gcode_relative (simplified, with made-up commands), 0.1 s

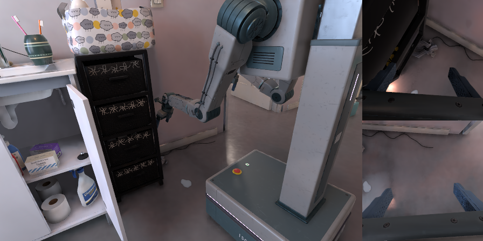R 584 -320 550, 26 0 -97, 0 -100 0, 110. L 718 175 410, 40 12 -91, 27 -96 0, 95. Camera -320 745 967, 74 -52 -42, -60 -80 -6

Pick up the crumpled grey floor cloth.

T2 G91 G1 X10.7 Y-1.4 Z-0.2 A0.0 B0.0 C0.0 S94.2
